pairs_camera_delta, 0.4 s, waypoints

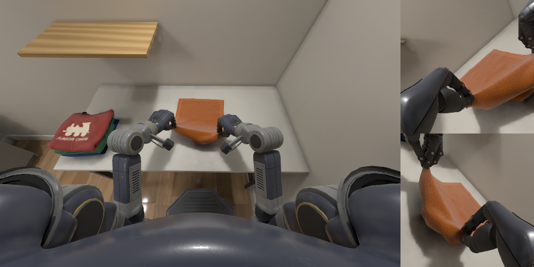R 88 -6 588, -14 34 93, -44 -86 25, 2, tips 13 35 125, 19 52 126, 5 53 127, -13 48 122, -28 49 109. L -116 -31 576, 17 24 96, -30 94 -18, 0, tips 11 -44 125, 20 -47 125, 4 -59 127, -13 -48 122, -27 -49 109. Base. Head 0 60. Camera 585, 0 -50 -87

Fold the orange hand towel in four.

R: position x=+3 y=-12 z=-17 rotation rx=+4.1 ry=-2.0 rz=+3.1 grip=-2 thumb thumb_x=+5 thumb_y=+32 thumb_z=-14 index index_x=+0 index_y=-19 index_z=-8 middle middle_x=+0 middle_y=-11 middle_z=-6 ring ring_x=+0 ring_y=+0 ring_z=+0 little little_x=+0 little_y=+0 little_z=+0 | L: position x=-5 y=+0 z=-9 rotation rx=+2.2 ry=+1.2 rz=-0.7 thumb thumb_x=+7 thumb_y=-30 thumb_z=-14 index index_x=-1 index_y=+15 index_z=-7 middle middle_x=+1 middle_y=+13 middle_z=-6 ring ring_x=+0 ring_y=+0 ring_z=+0 little little_x=+0 little_y=+0 little_z=+0 | head pan=-0.1 tilt=-0.1
